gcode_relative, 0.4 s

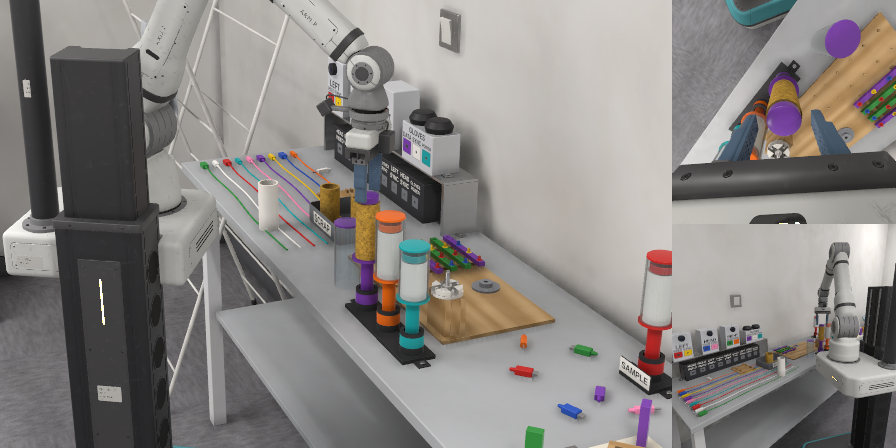R -52 -461 243, 1 1 -100, 97 -23 0, 60. Base. Camera -1940 -694 919, 92 14 -36, 15 -99 0

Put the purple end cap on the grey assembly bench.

G91 G1 X0.5 Y-0.4 Z-2.1 A0.0 B0.0 C0.0 S27.4
